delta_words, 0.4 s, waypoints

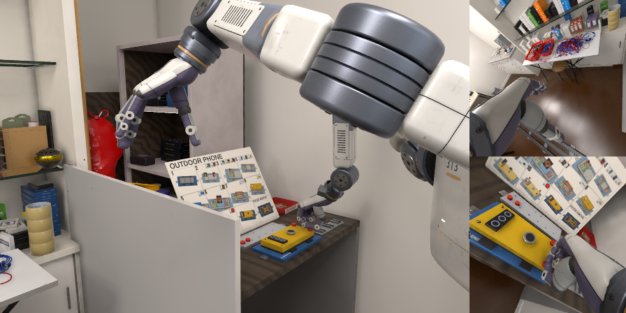R 244 460 1130, -1 100 1, -73 -1 68, 0, tips 17 39 104, 20 50 106, 7 44 66, -10 40 59, -21 40 54. L -128 86 621, 0 100 0, 100 0 1, 96, tips 15 12 123, 21 -106 124, 4 -106 125, -13 -107 122, -28 -104 102. Base. Camera 1311, 0 18 98, 100 1 0

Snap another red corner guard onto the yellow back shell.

R near 2 tipnear 1t501504497i501498497m500500502r500501501l500500499 L away 1 tipaway 0 B500500500
